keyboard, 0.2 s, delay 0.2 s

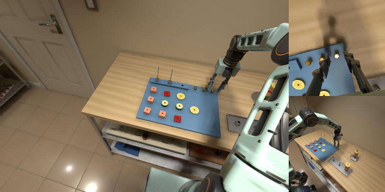R 411 602 546, 0 100 0, 97 0 -26, 46. Base. Camera 659, 0 78 63, 100 0 0

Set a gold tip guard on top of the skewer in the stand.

> f1 x13
